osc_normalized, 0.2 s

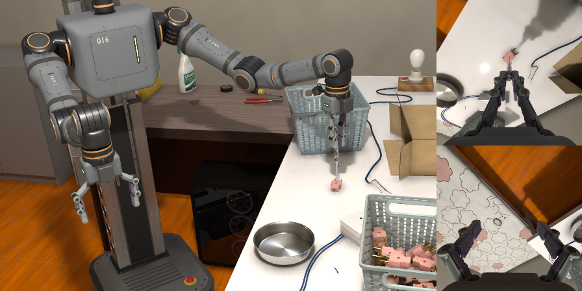R 641 -216 191, 0 0 -100, 0 100 0, 106. L 596 456 156, 0 0 -100, -5 100 0, 11. Camera 1676 -406 806, -82 38 -42, 45 89 -9

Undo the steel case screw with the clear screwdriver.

[0.000, 0.000, 0.000, 0.000, 0.000, 0.000, -1.00, -0.008, -0.011, -0.002, -0.002, -0.001, -0.695, 0.96]
